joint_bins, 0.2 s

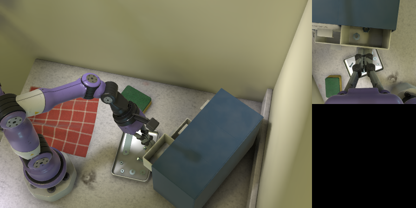R joints 0 -7 122 38 42 31, 272 -129 1080, 23 -46 -86, -89 -45 0, 0. Camera 40 -595 2280, 23 41 -88, 85 -52 -2

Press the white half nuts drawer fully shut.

132 129 127 125 127 126 0
